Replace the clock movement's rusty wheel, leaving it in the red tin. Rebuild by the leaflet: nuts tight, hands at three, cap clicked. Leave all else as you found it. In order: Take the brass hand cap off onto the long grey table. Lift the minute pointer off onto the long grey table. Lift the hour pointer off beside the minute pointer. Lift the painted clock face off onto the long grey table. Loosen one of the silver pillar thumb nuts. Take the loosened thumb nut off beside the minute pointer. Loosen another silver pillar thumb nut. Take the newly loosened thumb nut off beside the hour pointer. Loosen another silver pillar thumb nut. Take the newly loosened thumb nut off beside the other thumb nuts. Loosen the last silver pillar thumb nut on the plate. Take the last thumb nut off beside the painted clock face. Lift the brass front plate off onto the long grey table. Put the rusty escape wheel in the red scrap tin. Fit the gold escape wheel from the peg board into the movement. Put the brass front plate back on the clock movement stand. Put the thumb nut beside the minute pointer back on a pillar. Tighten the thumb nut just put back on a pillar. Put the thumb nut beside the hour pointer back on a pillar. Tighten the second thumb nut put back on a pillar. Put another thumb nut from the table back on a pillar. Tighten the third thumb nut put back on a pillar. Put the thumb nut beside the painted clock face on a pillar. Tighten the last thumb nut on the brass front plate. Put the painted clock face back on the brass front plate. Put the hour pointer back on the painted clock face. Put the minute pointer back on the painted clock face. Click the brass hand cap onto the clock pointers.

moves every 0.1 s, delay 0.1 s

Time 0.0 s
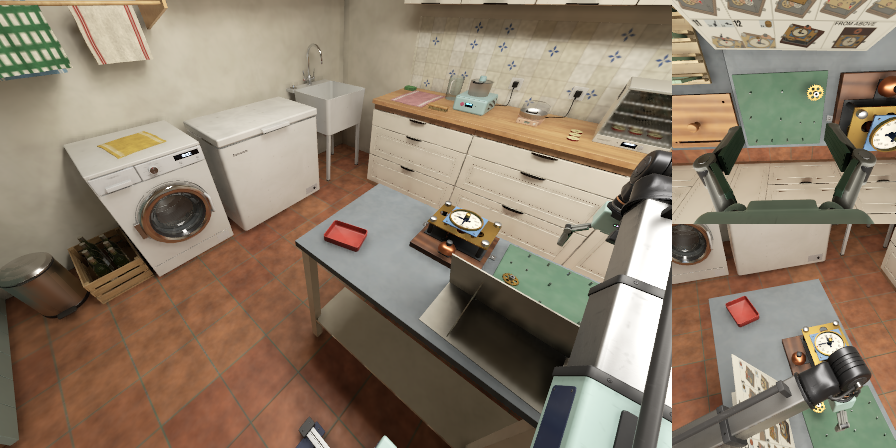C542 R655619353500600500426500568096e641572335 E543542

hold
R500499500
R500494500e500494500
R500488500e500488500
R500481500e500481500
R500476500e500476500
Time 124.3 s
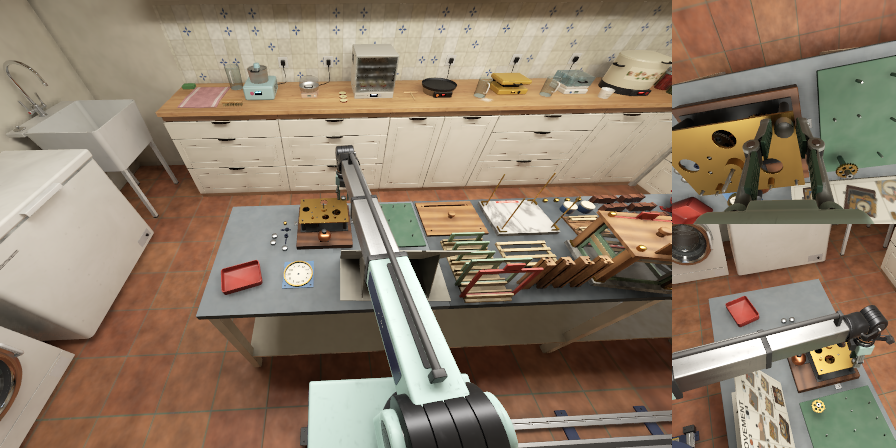C548 R512695478500600500599500487031e515637454 E498548

R500500500500565500500
R500500500500571500500
R500500500500572500500
R500500500500572499500
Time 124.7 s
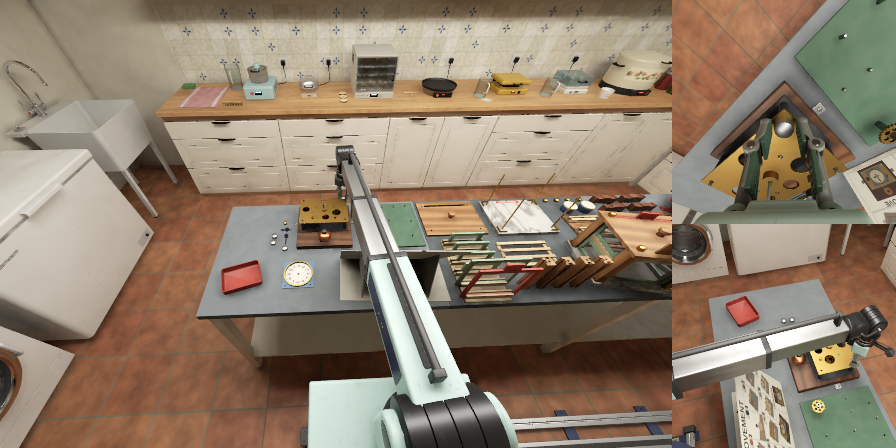C548 R512695478500600500562500421031e515637453 E498548

R500500500500572499500
R500500500500573500500
R500500500500573500500
R500500500500573500500
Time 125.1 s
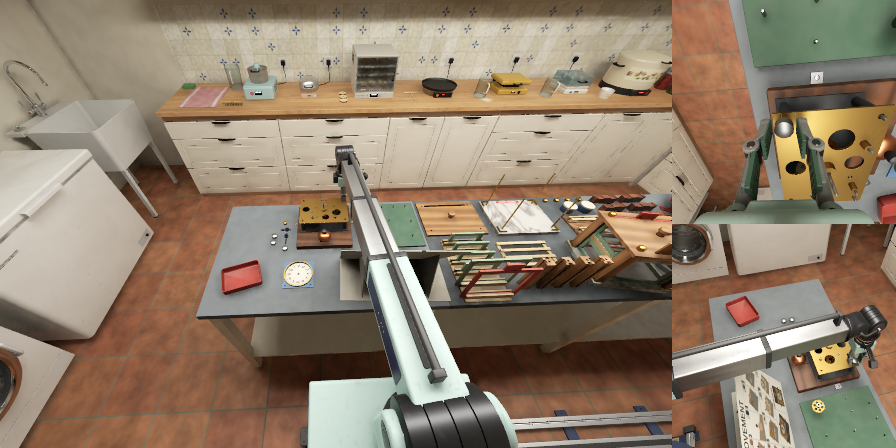C548 R512695478500600500478500402031e515637453 E498548

R500500500500572500500
R500500500500572500500
R500500500500572500500
R500500500500573500500
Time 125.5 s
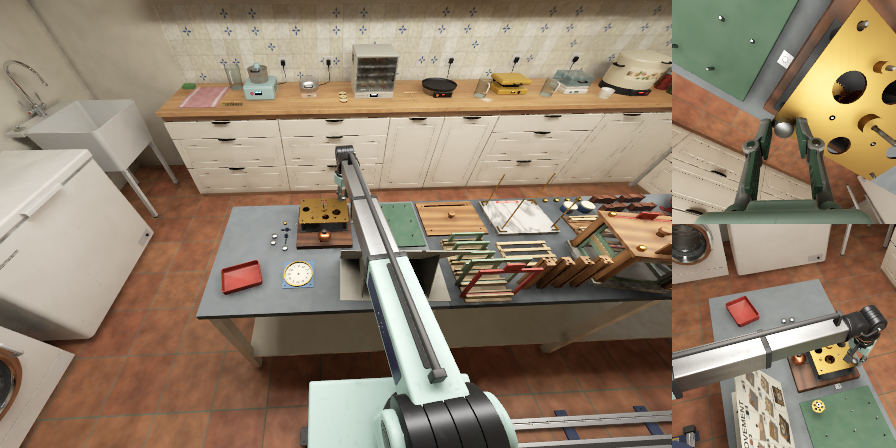C548 R512695478500600500416500446031e515637453 E498548

R500500500500573500500
R500500500500573500500
R500500500500573500500
R500500500500572500500
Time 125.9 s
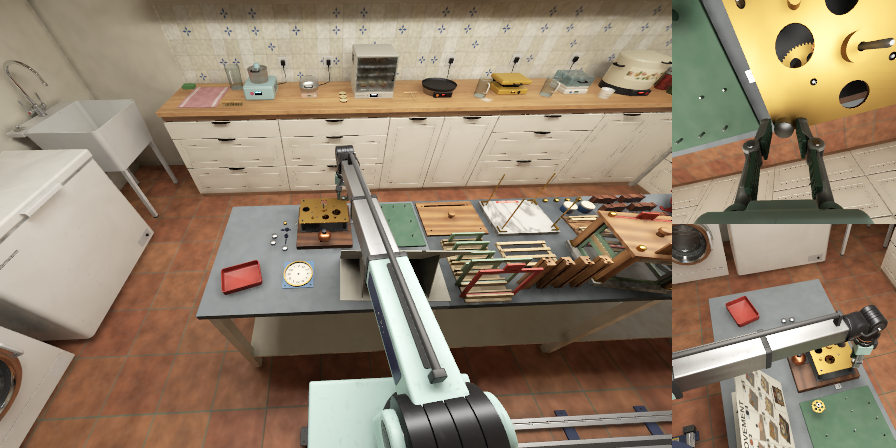C548 R512695478500600500410500543031e515637453 E498548

R500500500500572500500
R500500500500571500500
R500500500500564500500
R500500500500554500500
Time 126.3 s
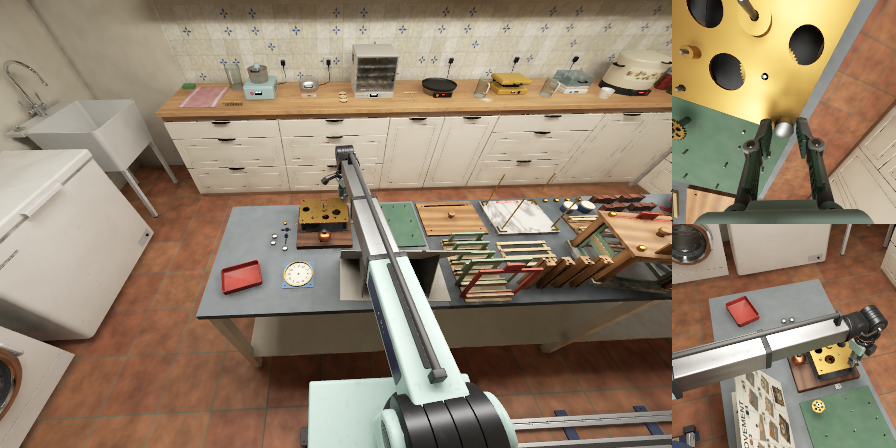C548 R512695478500600500475500597031e515637454 E498548

R500500500501541500500
R500500500501531500468
R500500500500519500500
hold
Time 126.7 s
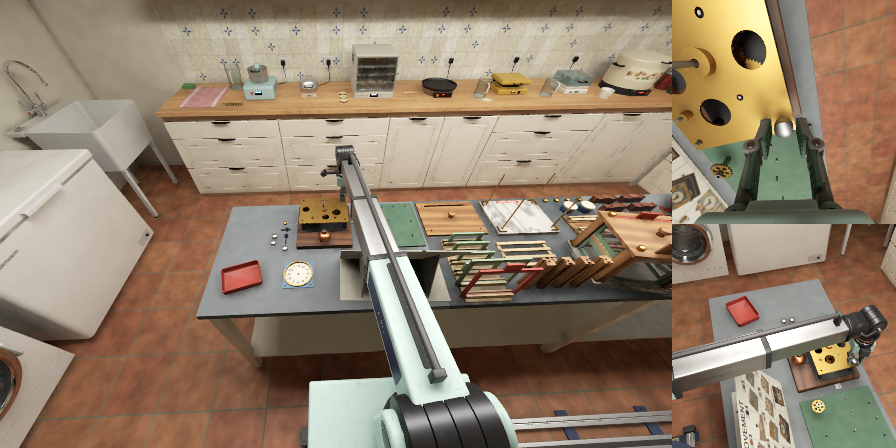C548 R512695478500600500521500598031e515637453 E498548

hold
hold
hold
R500500500500475500500
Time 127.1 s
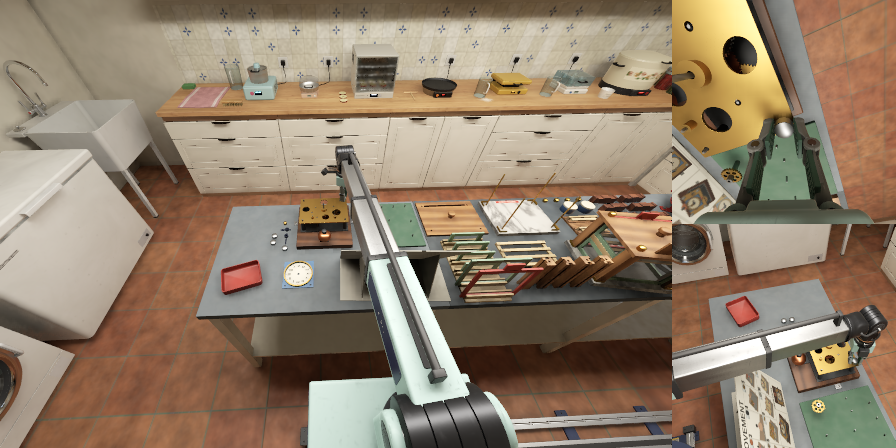C548 R512695478500600500529500596024e515637453 E498548

R500500500500450500500
R500500500500433500500
R500500500500429500500
R500500500500428500500
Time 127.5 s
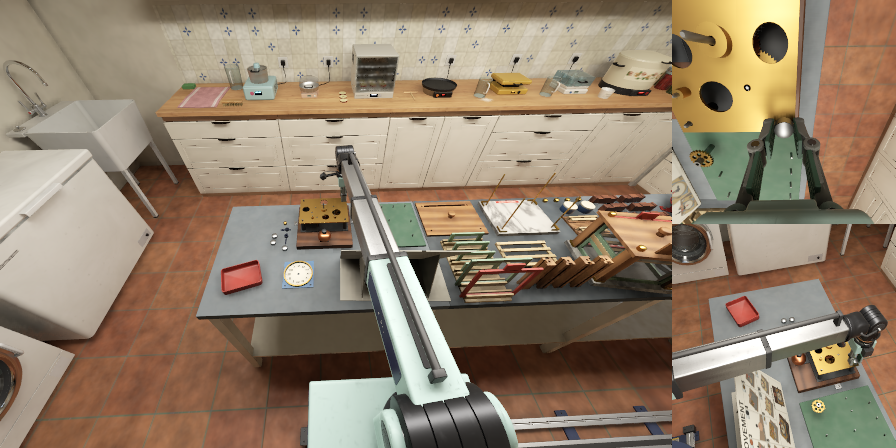C548 R512695478500600500471500596024e515637453 E498548

R500500500500427500500
R500500500500427500500
R500500500500427500500
R500500500500427500500
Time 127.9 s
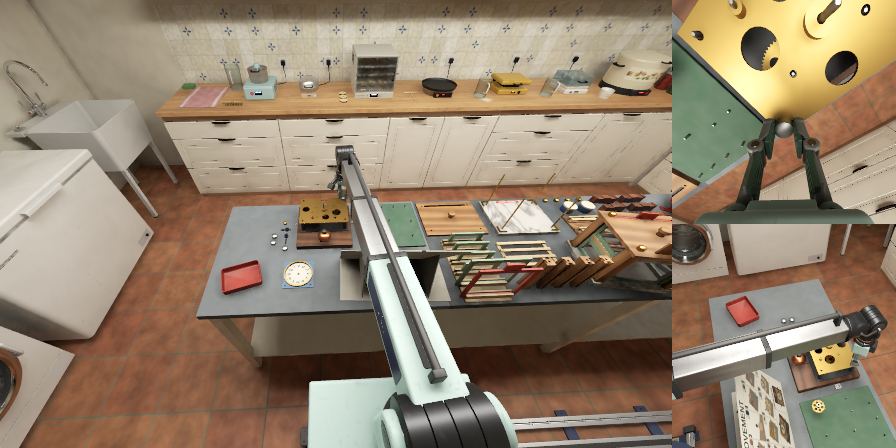C548 R512695478500600500407500538024e515637453 E498548

R500500500500427500500
R500500500500428500500
R500500500500428500500
R500500500500427500500
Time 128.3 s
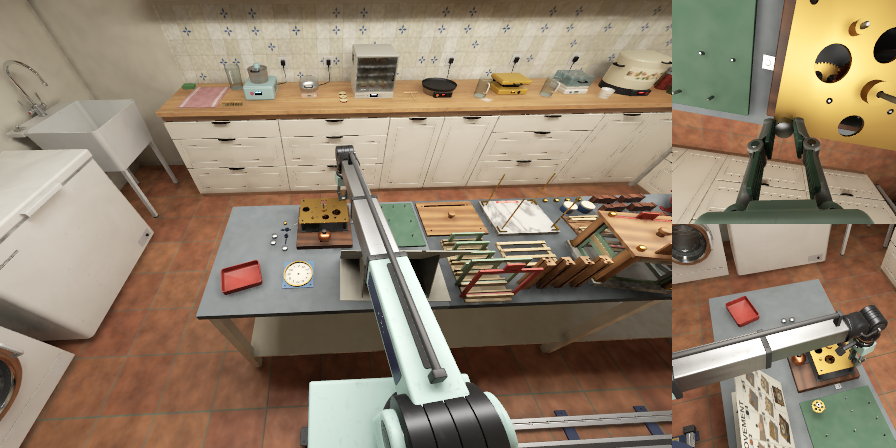C548 R512695478500600500413500451024e515637453 E498548

R500500500500427500500
R500500500500427500500
R500500500500427500500
R500500500500427500500
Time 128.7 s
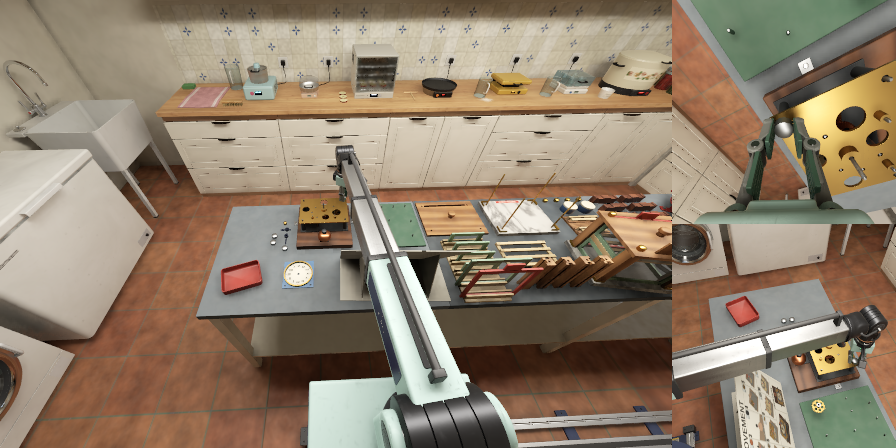C548 R512695478500600500483500401024e515636453 E498548

R500500500500428500500
R500500500500428500500
R500500500500429500500
R500500500500436500500
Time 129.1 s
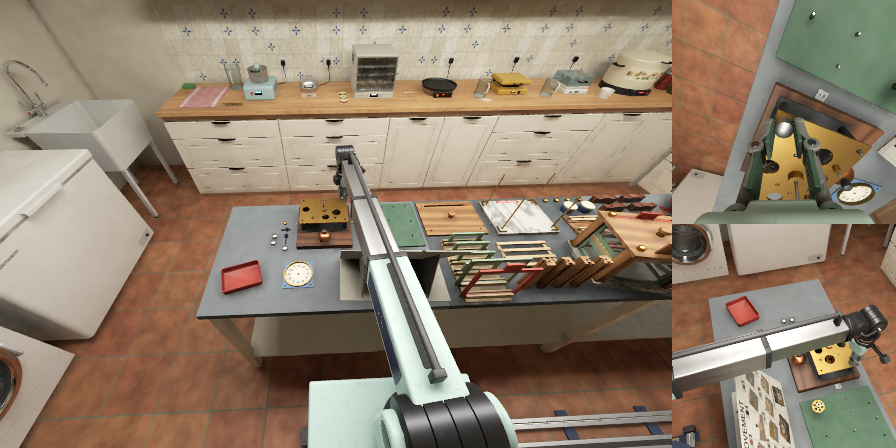C548 R512695478500600500557500418024e515636453 E498548

R500500500500446500500
R500500500500459500500
R500500500500469500510
R500500500500481500508
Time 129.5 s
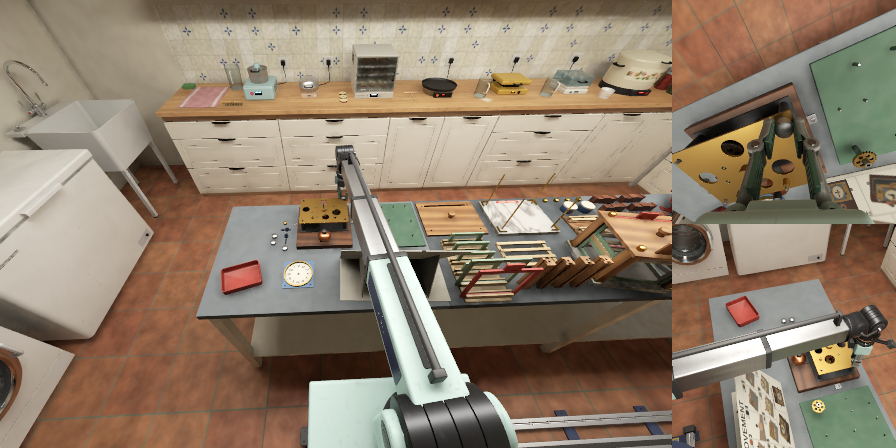C548 R512695478500600500597500474024e515636453 E498548

hold
hold
hold
hold
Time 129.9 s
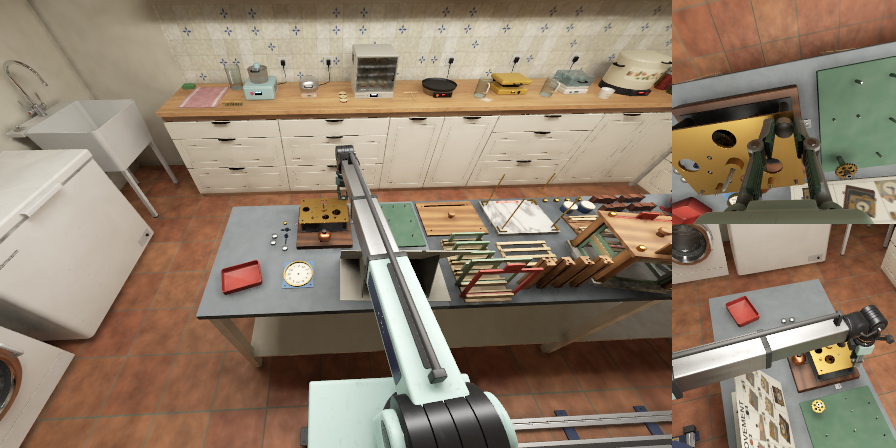C548 R512695478500600500600500491024e515636453 E498548

hold
hold
R500500500500504500500
R500500500500525500500
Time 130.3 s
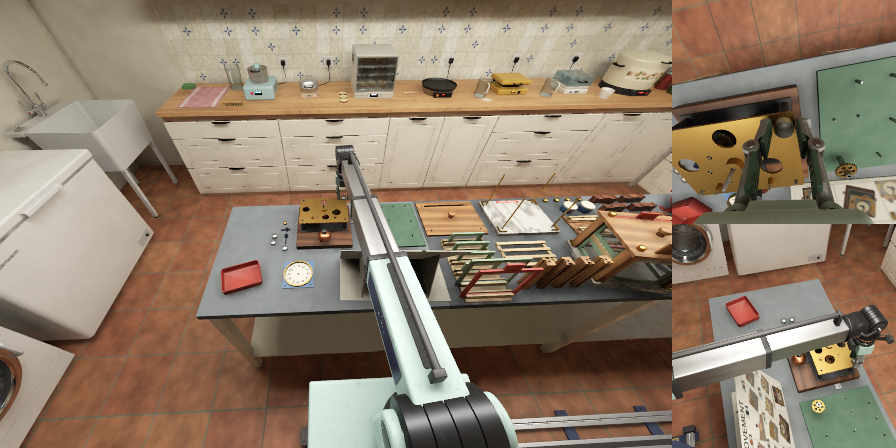C548 R512695478500600500600500490032e515636453 E498548

R500500500500548500500
R500500500500565500500
R500500500500571500500
R500500500500572500500
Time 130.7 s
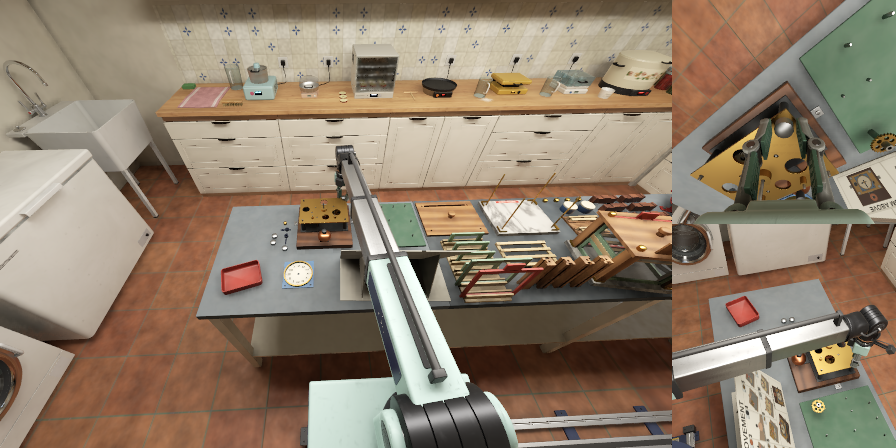C548 R512695478500600500570500429032e515636453 E498548

R500500500500572500500
R500500500500572500500
R500500500500573500500
R500500500500573500500
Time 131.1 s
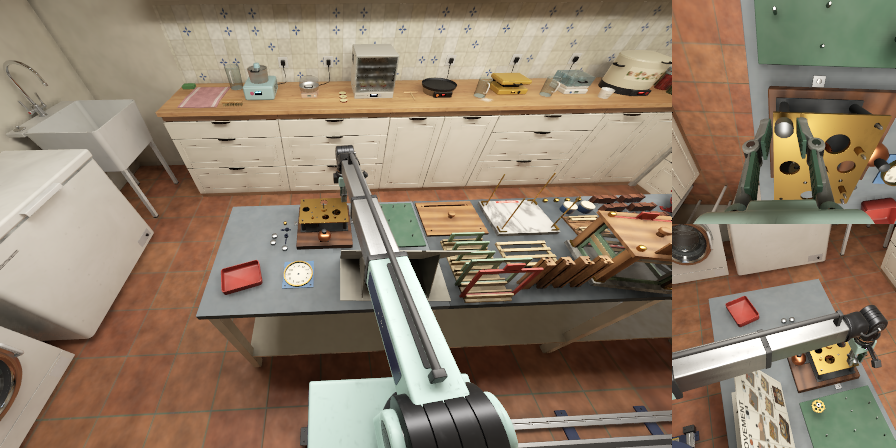C548 R512695478500600500489500401032e515636453 E498548

R500500500500573500500
R500500500500573500500
R500500500500572500500
R500500500500572500500
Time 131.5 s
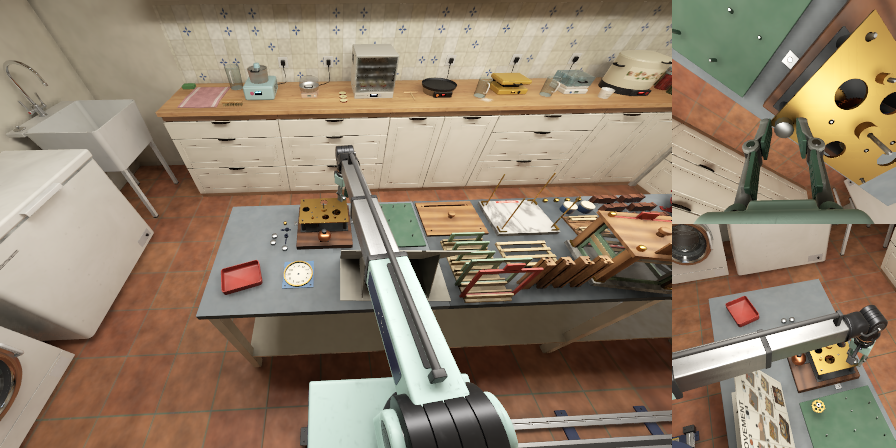C548 R512695478500600500416500446032e515636453 E498548

R500500500500572500500
R500500500500573500500
R500500500500573500500
R500500500500573500500
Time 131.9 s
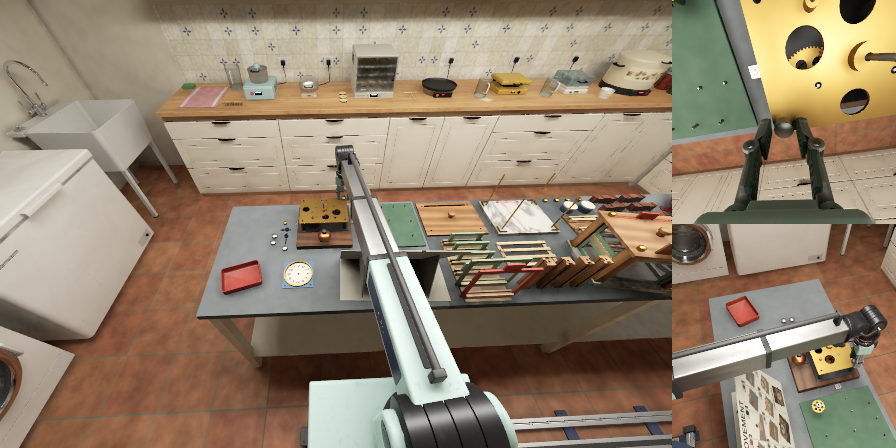C548 R512695478500600500405500532032e515636453 E498548

R500500500500573500500
R500500500500572500500
R500500500500571500500
R500500500500563500500
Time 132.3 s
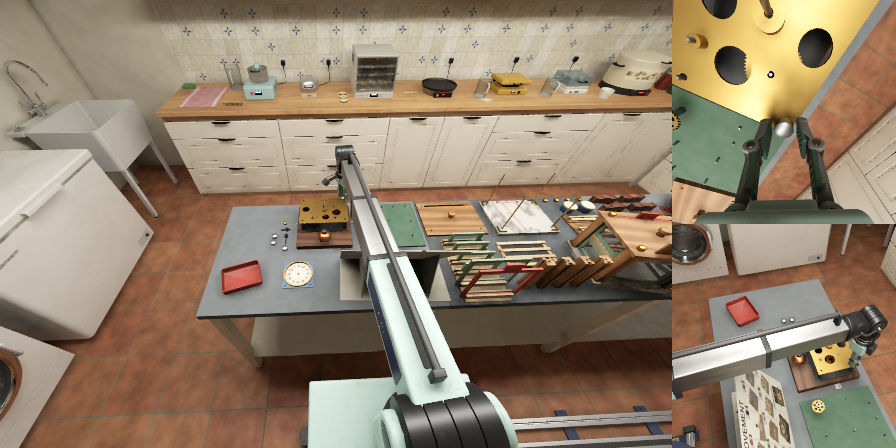C548 R512695478500600500455500589032e515636453 E498548

R500500500500553500500
R500500500500541500500
R500500500501531500468
R500500500501519500500
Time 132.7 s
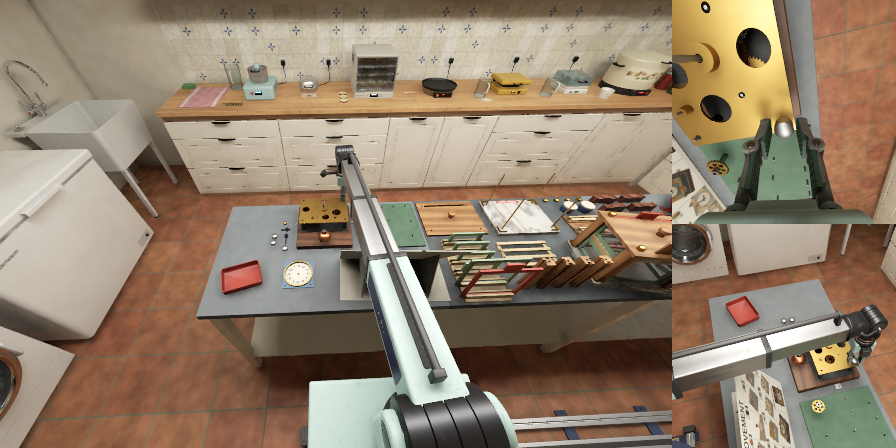C548 R512695478500600500521500598032e515636454 E498548

hold
hold
hold
hold
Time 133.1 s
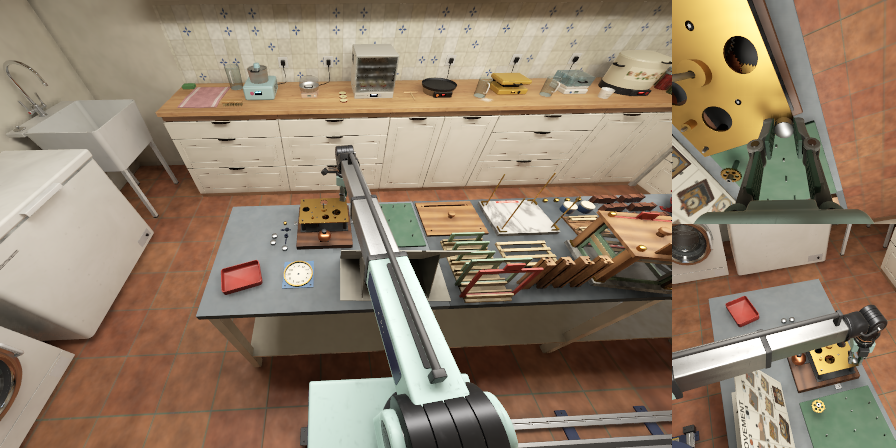C548 R512695478500600500528500596024e515636453 E498548

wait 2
R500500500500476500500
R500500500500451500500
R500500500500433500500
R500500500499429500500
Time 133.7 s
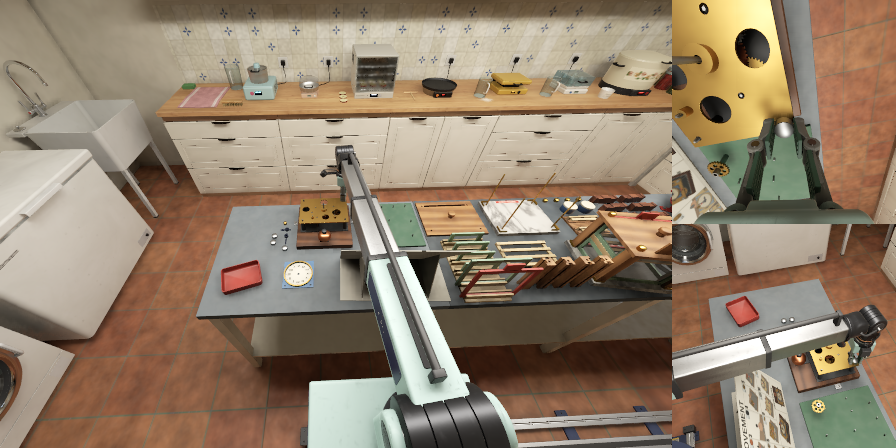C548 R512695478500600500493500600024e515636453 E498548

R500500500499428500500
R500500500500427500500
R500500500500427500500
R500500500500427500500
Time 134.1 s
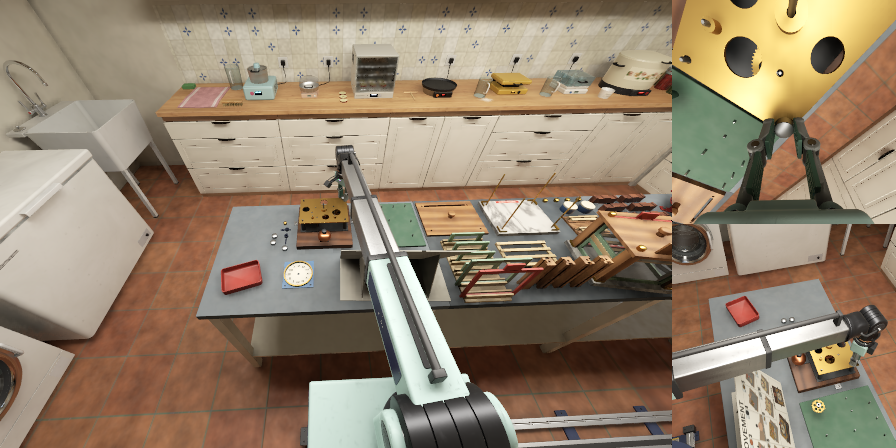C548 R512695478500600500418500557024e515636453 E498548

R500500500500427500500
R500500500500427500500
R500500500500428500500
R500500500500428500500
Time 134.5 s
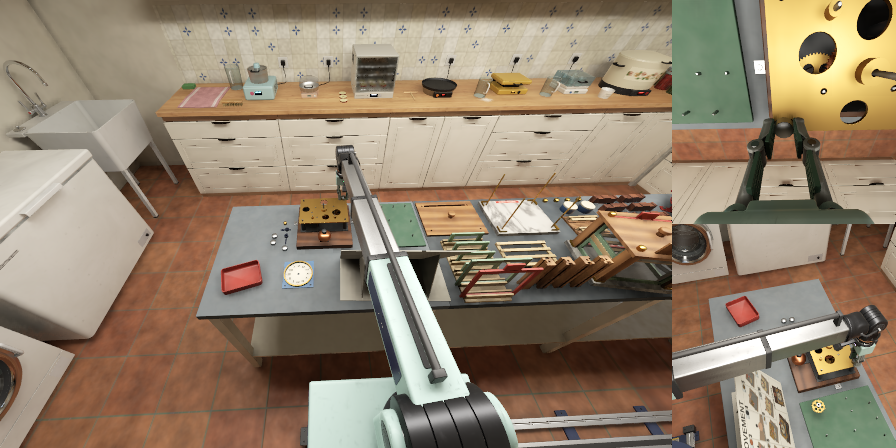C548 R512695478500600500404500472024e515636453 E498548

R500500500500427500500
R500500500500427500500
R500500500500427500500
R500500500500427500500
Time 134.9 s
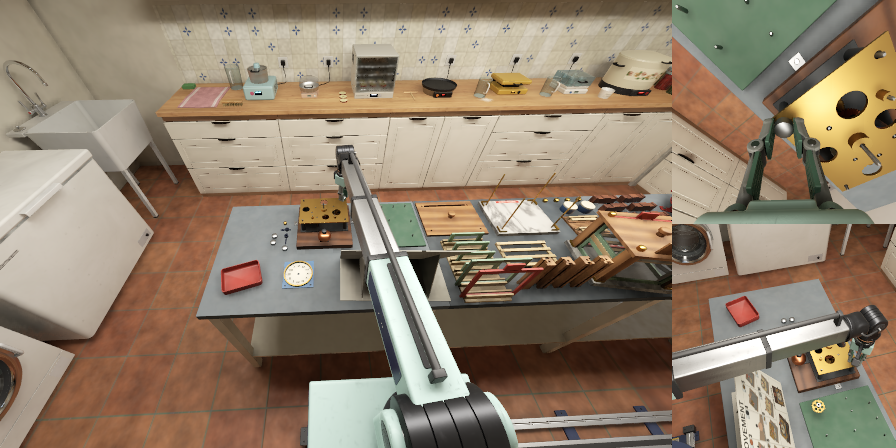C548 R512695478500600500452500412024e515636454 E498548

R500500500500427500500
R500500500501428500500
R500500500501428500500
R500500500500429500500
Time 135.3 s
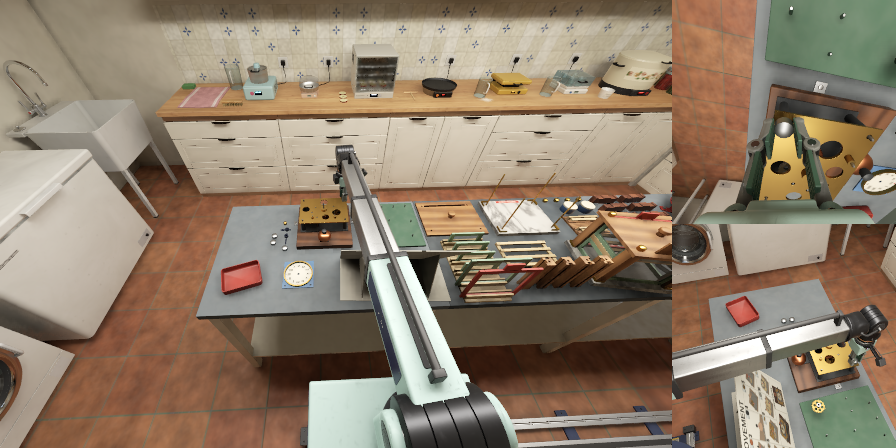C548 R512695478500600500548500412024e515636453 E498548

R500499500500437500500
R500497500500447500500
R500496500500458500500
R500496500500468500500
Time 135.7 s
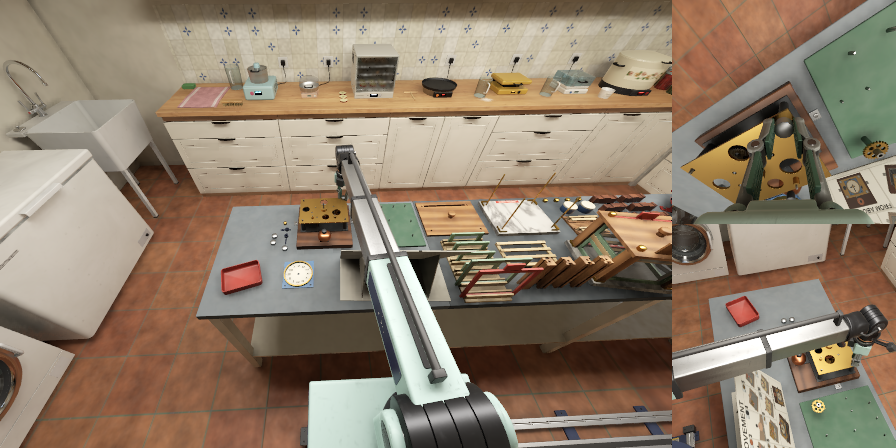C548 R512694478500600500595500468024e515636453 E498548

R500498500500481500500
hold
hold
hold
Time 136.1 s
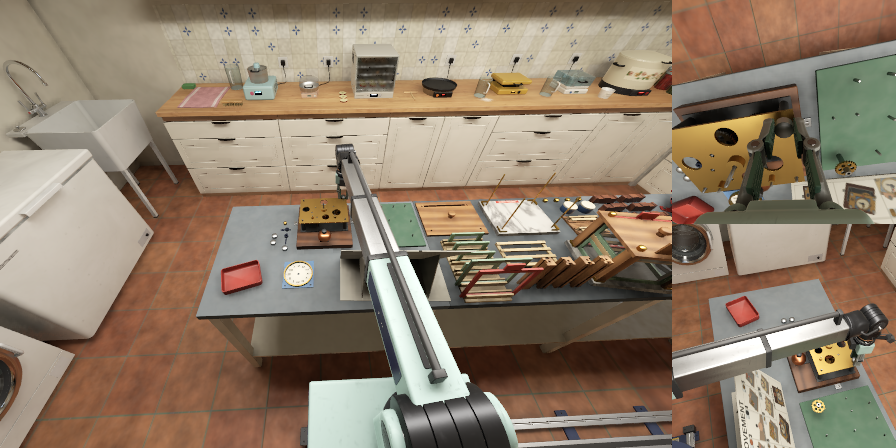C548 R512694478500600500600500490024e515635453 E498548

hold
R500491500500502500500
R499482499500507500500
R493472494500520500500
R486467486500534500500
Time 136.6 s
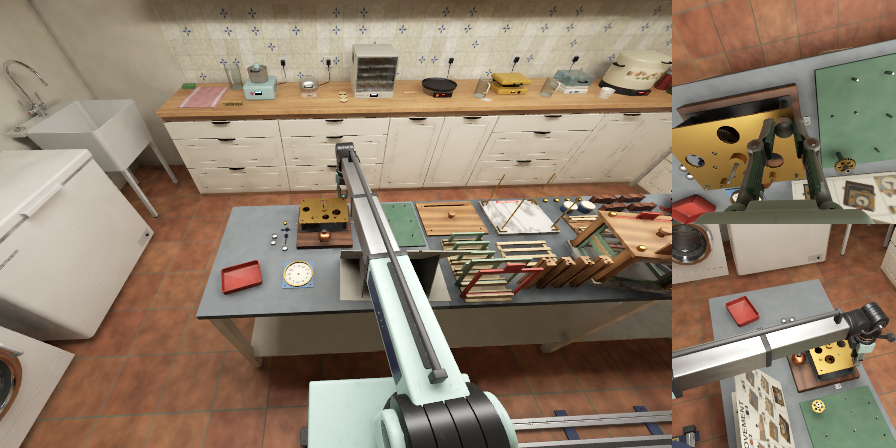C548 R511690478500600500599500485024e515631453 E498548

R473470472500544500500
R462477460500547500500
R454486452500546500500
R451493449500544500500
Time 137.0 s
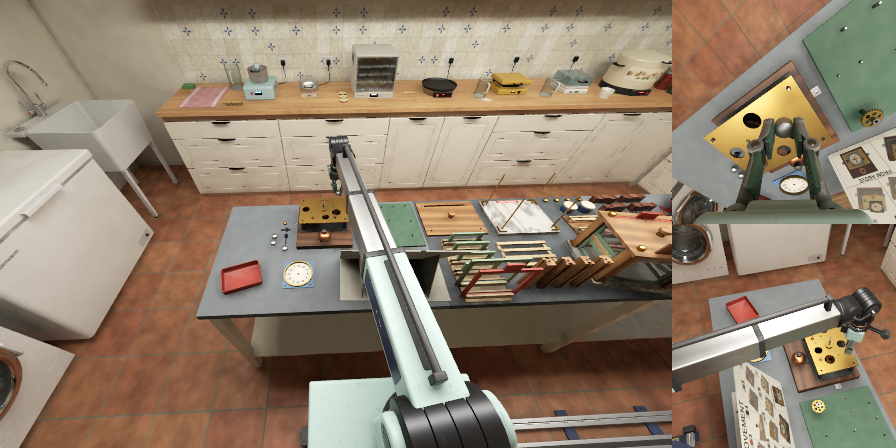C548 R503681470500600500583500444024e508624445 E498548

R451498448499544500500
R450500448499544500500
R450500449500545501500
R450500449500545501500
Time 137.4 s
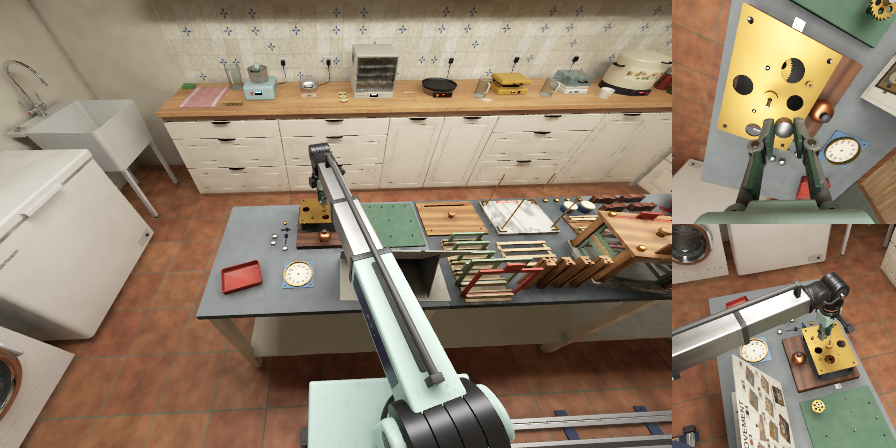C548 R486679451501600500541500409024e493622427 E498548

R450500448500546500500
R450500448499546500500
R450502448500547500500
R452507450500549501500
